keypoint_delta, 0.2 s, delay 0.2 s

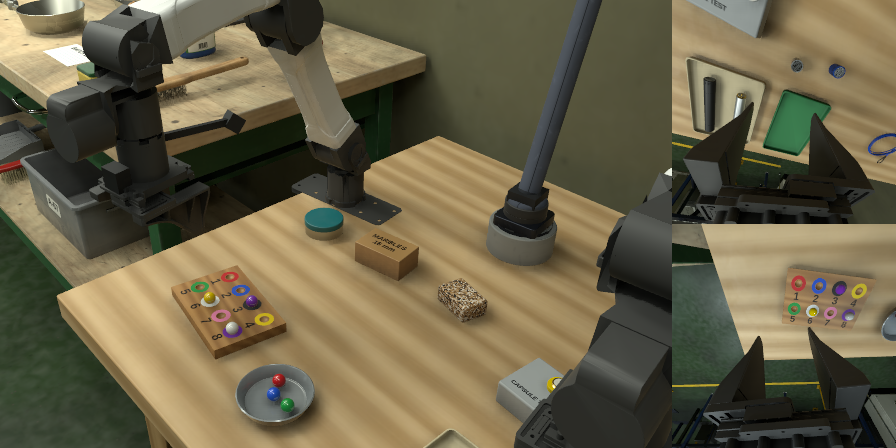R -200 481 778, 1 100 2, 76 1 -64, 60. L 245 488 394, 0 100 3, 76 2 -65, 75. Camera 599, 0 53 85, 100 0 0

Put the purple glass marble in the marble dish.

R527513497516500469471499515
